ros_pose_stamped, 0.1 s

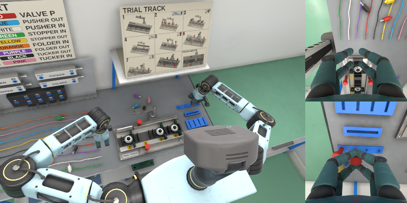R 517 -349 71, 13 -1 -99, -5 100 -1, 0, tips 19 -5 129, 19 5 129, -19 5 130, -19 -5 130. L 375 230 149, 0 0 -100, 100 -1 0, 11, tips 19 14 131, 19 -14 131, -19 -14 131, -19 14 131. Base. Camera -2 256 1107, 46 -29 -84, -30 -94 15
right_pose: {position: {x: 0.5169, y: -0.3489, z: 0.0709}, orientation: {x: -0.027, y: 0.997, z: -0.005, w: 0.067}}
right_gripper: {position: 0.0000}
right_thumb: {thumb_x: 0.0193, thumb_y: -0.0047, thumb_z: 0.1287}
right_index: {index_x: 0.0186, index_y: 0.0053, index_z: 0.1292}
right_middle: {middle_x: -0.0186, middle_y: 0.0047, middle_z: 0.1302}
right_ring: {ring_x: -0.0186, ring_y: -0.0050, ring_z: 0.1304}
left_pose: {position: {x: 0.3751, y: 0.2304, z: 0.1487}, orientation: {x: 0.712, y: 0.703, z: -0.001, w: 0.001}}
left_gripper: {position: 0.0112}
left_thumb: {thumb_x: 0.0186, thumb_y: 0.0136, thumb_z: 0.1307}
left_index: {index_x: 0.0186, index_y: -0.0138, index_z: 0.1307}
left_middle: {middle_x: -0.0186, middle_y: -0.0137, middle_z: 0.1309}
left_ring: {ring_x: -0.0186, ring_y: 0.0140, ring_z: 0.1305}
base: {forward: 0.0000, left: 0.0000, turn_left: 0.000}

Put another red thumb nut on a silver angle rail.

right_pose: {position: {x: 0.4718, y: -0.3128, z: 0.0922}, orientation: {x: -0.194, y: 0.980, z: -0.001, w: 0.052}}
right_thumb: {thumb_x: 0.0183, thumb_y: 0.0158, thumb_z: 0.1167}
right_index: {index_x: 0.0186, index_y: -0.0262, index_z: 0.1062}
right_middle: {middle_x: -0.0186, middle_y: -0.0288, middle_z: 0.1052}
right_ring: {ring_x: -0.0186, ring_y: 0.0285, ring_z: 0.1044}
left_pose: {position: {x: 0.3747, y: 0.2305, z: 0.1489}, orientation: {x: 0.712, y: 0.703, z: -0.001, w: 0.001}}
left_thumb: {thumb_x: 0.0186, thumb_y: 0.0138, thumb_z: 0.1308}
left_index: {index_x: 0.0186, index_y: -0.0139, index_z: 0.1306}
left_middle: {middle_x: -0.0186, middle_y: -0.0130, middle_z: 0.1308}
left_ring: {ring_x: -0.0186, ring_y: 0.0141, ring_z: 0.1305}
base: {forward: 0.0000, left: 0.0001, turn_left: 0.000}
